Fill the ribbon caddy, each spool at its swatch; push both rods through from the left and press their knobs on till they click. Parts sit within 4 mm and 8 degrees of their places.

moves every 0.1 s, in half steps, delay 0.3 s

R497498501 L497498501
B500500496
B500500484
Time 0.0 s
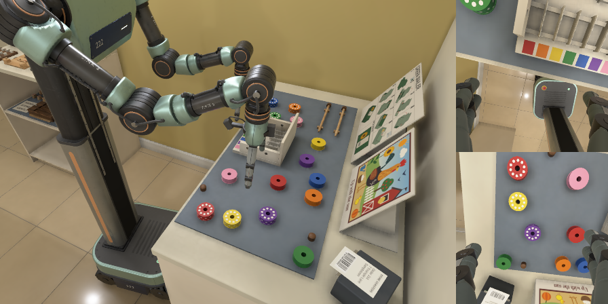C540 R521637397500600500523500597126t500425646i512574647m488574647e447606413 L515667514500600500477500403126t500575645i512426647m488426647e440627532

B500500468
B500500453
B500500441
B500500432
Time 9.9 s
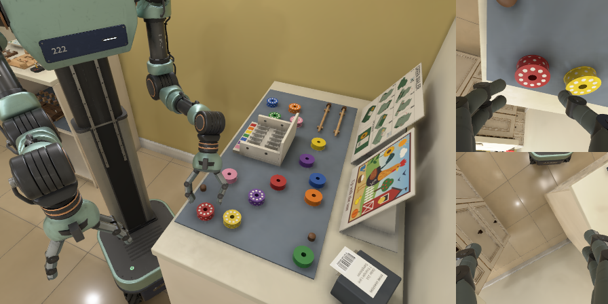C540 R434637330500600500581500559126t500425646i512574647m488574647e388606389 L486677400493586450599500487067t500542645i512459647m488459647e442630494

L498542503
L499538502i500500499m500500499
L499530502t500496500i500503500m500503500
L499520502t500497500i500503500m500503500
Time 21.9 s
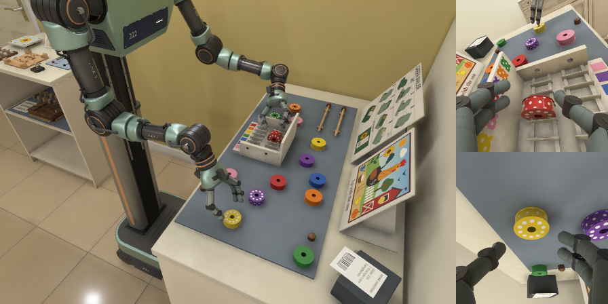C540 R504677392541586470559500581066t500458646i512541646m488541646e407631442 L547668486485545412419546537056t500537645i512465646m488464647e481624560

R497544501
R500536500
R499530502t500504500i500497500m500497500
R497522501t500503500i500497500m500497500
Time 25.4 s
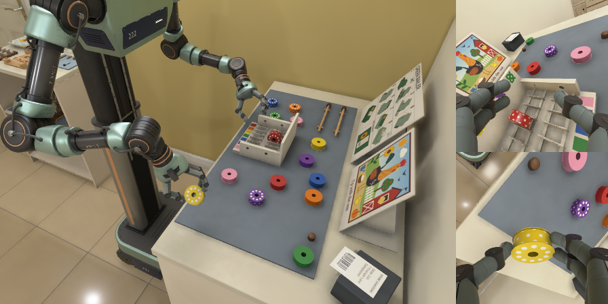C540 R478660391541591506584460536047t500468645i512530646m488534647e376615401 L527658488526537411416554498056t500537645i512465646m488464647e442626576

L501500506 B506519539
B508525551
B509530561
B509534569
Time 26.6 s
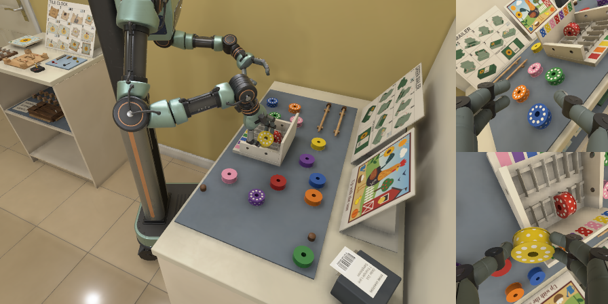C540 R538660465533591524558460571047t500468645i512530646m488534647e443615427 L538658574564537433426554459056t500537645i512465646m488464647e421626612

B505516534
B503509519
hold
hold
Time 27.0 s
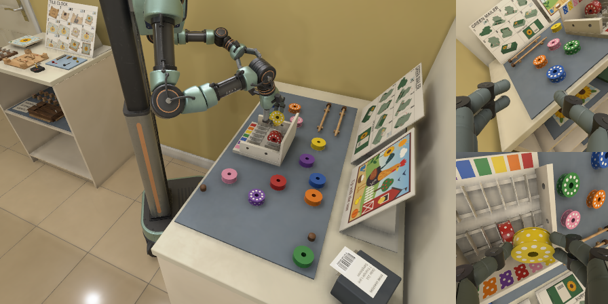C540 R548660492530591528547460579047t500468645i512530646m488534647e460615440 L532658599573537442433554449056t500537645i512465646m488464647e412626620

hold
hold
hold
hold
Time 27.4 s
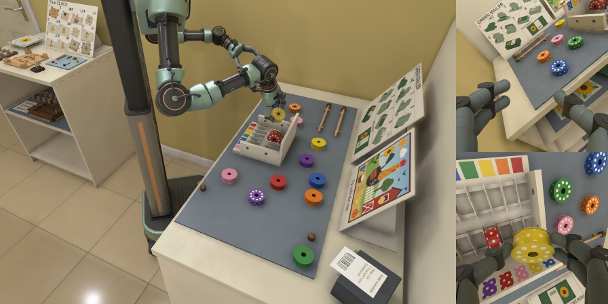C540 R549660493529591529546460579047t500468645i512530646m488534647e461615441 L532658600574537443433554449056t500537645i512465646m488464647e411626621

hold
hold
hold
R498496499510508504500
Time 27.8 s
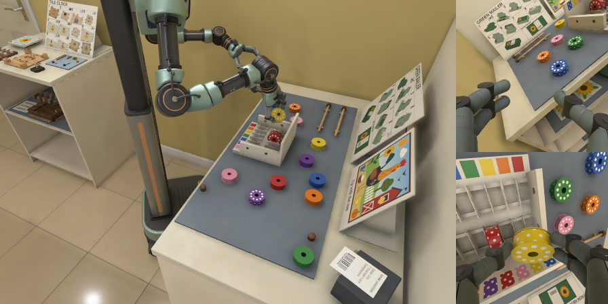C540 R549660493529591529546460579047t500468645i512530646m488534647e461615441 L532658601574537443433554449056t500537645i512465646m488464647e411626621

R498494499520516505500
R498496496528524508500
R498500496536530511500m500487497
R499502497542534512500
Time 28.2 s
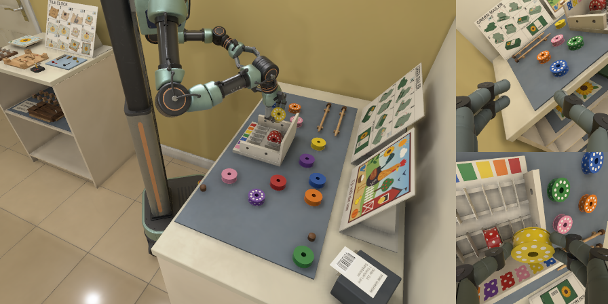C540 R549660494529590534551456574047t500468645i512530646m488534647e462613438 L532658601574537443433554449056t500537645i512465646m488464647e411626621

R499504497545536511500
R499504497546538512500
R499506497546538512500
R501506498545536511500
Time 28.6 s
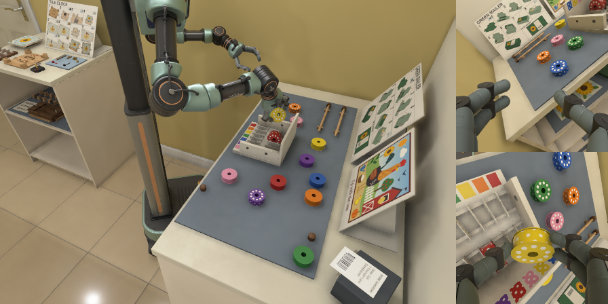C540 R549660493531582548567445550047t500468645i512530646m488534647e461606430 L532658601574537443433554449056t500537645i512465646m488464647e411626621

R500508500545536511500
R498508499546536512500
R498508499544536513500
R498506499538534512500
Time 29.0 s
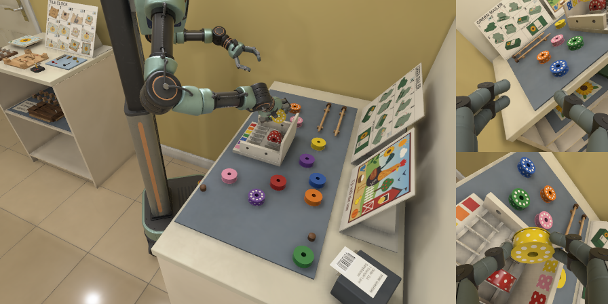C540 R550662493541564565581442505047t500468645i512530646m488534647e456600425 L532658601574537443433554449056t500537645i512465646m488464647e411626621

R499506502534528509500
R497506501526520507500
R499504502518514504500
R499500502509508501500
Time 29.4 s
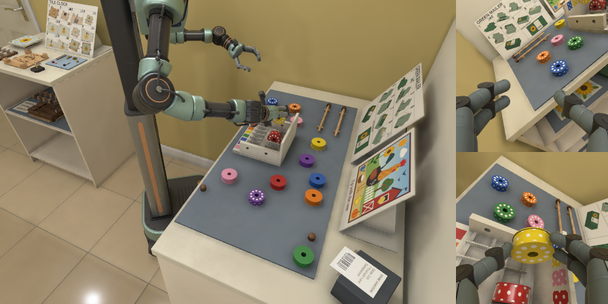C540 R551663493552551569583451474047t500468645i512530646m488534647e452602427 L532658600574537443433554449056t500537645i512465646m488464647e411626621

hold
R497498501500500500500
hold
R497502501
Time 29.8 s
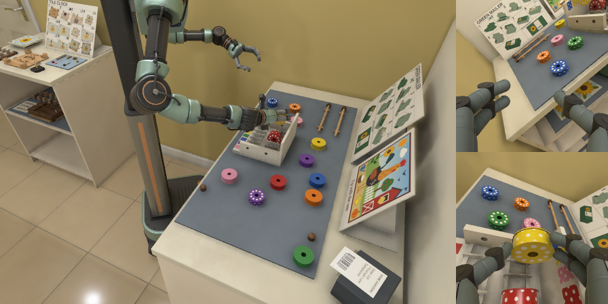C540 R551664493557544570581457461047t500468645i512530646m488534647e449605430 L532658601574537443433554449056t500537645i512465646m488464647e411626621

R499520502
R500538500503498499500
R502546501
R502544501
R502538501
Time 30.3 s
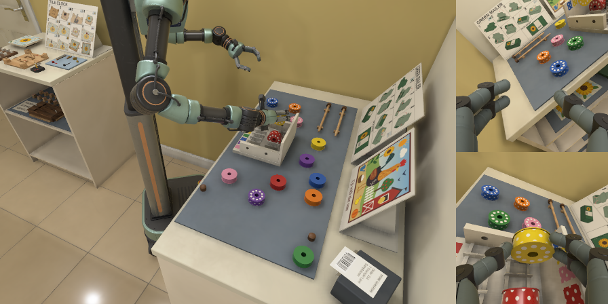C540 R551667493556544570582457461047t500468645i512530646m488534647e449608434 L532658600574537443433554449056t500537645i512465646m488464647e411626621

R501530498
R499526497
R498520499
R499512502
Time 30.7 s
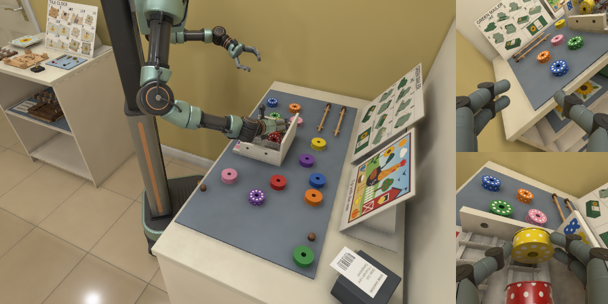C540 R552675493556543571582458461047t500468645i512530646m488534646e449613439 L532658601574537443433554449056t500537645i512465646m488464647e411626621

hold
hold
hold
Rt500505500i500498500m500493499
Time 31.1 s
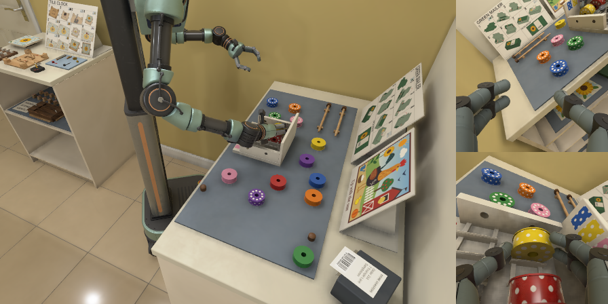C540 R552679493556543571582457461047t500468645i512530646m488534647e450616442 L532658601574537443433554449056t500537645i512465646m488464647e411626621

R498498499t500500499i500499500m500499500
Rt500499500i500502500m500502500
Rt500498500i500503500m500503500
Rt500498500i500504500m500503500
hold
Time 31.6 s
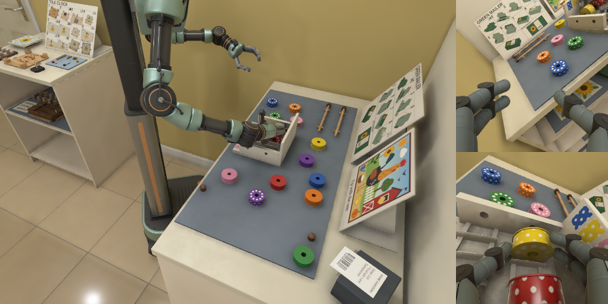C540 R552679493556543571582458461049t500466645i512530646m488534647e450615442 L532658601574537443433554449056t500537645i512465646m488464647e411626621

Ri500503500m500501500
hold
R497488501
R494472501t500499500
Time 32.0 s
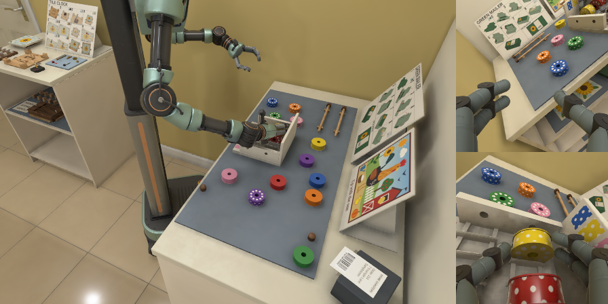C540 R552679493556543571582458461054t500464645i512533646m488536647e450615442 L532658601574537443433554449056t500537645i512465646m488464647e411626621

R492454502502500501500
R488444504501500503500m500499500
R490446508502506508500i500501500
R494456510506514518500
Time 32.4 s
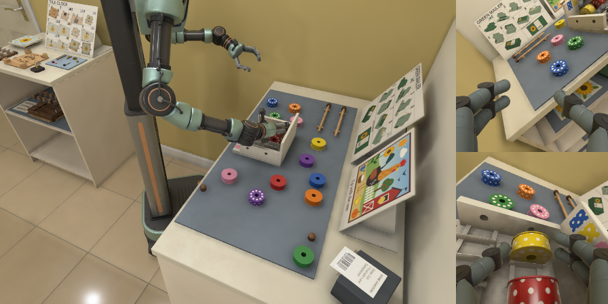C540 R551676493556543571582458461055t500464645i512535646m488537647e449613439 L532658601574537443433554449056t500537645i512465646m488464647e411626621

R498468515507520523500
R499478521506520525500
R500482523506520525500
R500486526506520525500
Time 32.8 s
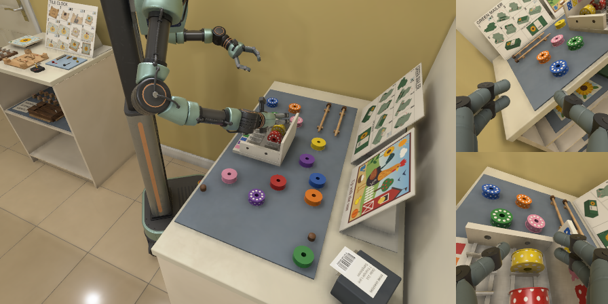C540 R550666494556546568583466455055t500463645i512535646m488536647e448606432 L532658600574537443433554449056t500537645i512465646m488464647e411626621

R501490529506522528500
R500492533506526532500
R501494536507528538500t500498500i500502500m500501500
R502494542507532542500
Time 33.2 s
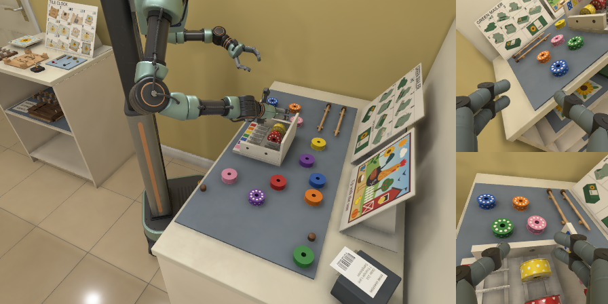C540 R550663498557553563581480444055t500463645i512535646m488536647e447607433 L532658601574537443433554449056t500537645i512465646m488464647e411626621

R505496545506534546500t500498500i500503500m500502500
R506498546505536548500
R506500546505536548500t500498500m500502500
R505500548504536550500m500502500
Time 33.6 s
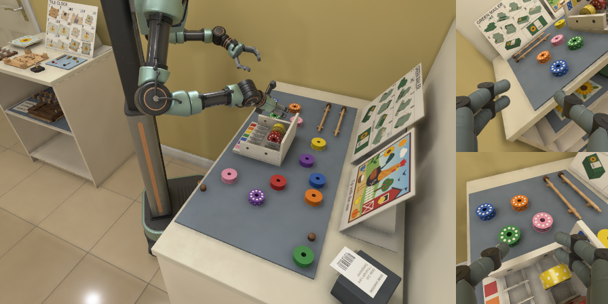C540 R551663506553564555570503429057t500462645i512536646m488537647e447615442 L532658601574537443433554449056t500537645i512465646m488464647e411626621

R505502548504536550500t500497500i500502500m500502500
R505504548503534549500m500502500
R505504548503534549500i500502500m500502500
R505504548502534550500
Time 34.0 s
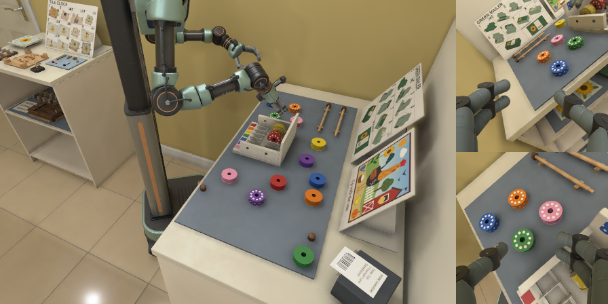C540 R552663517540580545540529413061t500460645i512538646m488539647e456628469 L532658601574537443433554449056t500537645i512465646m488464647e411626621

R507506549500534549500
R506506551499534547500
R505508553499536547500
R507508554499536547500
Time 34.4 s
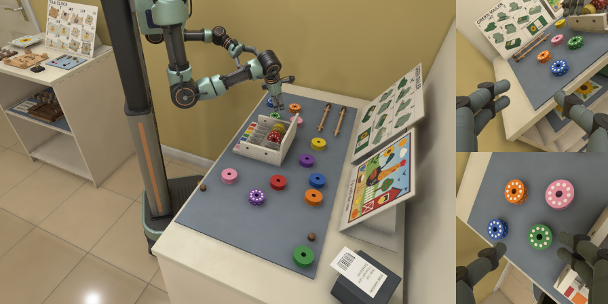C540 R554665527520590539505539408065t500459645i512540646m488540647e469630488 L532658601574537443433554449056t500537645i512465646m488464647e411626621

R508510555497536547500
R508512559495538546500
R509516562496538545500
R507518565496540545500
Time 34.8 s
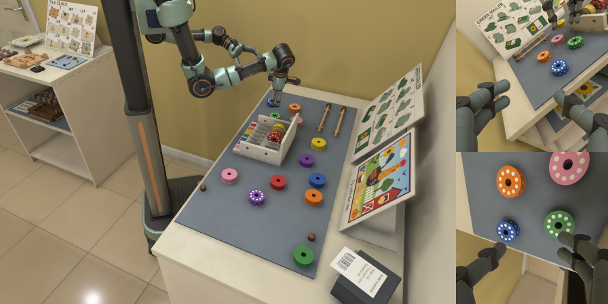C540 R555667538498593536469534411065t500458645i512540646m488540647e482627501 L532658601574537443433554449056t500537645i512465646m488464647e411626621

R506522563495538539500
R503526556495534535500
R500528542496528526500
R500526523498520518500
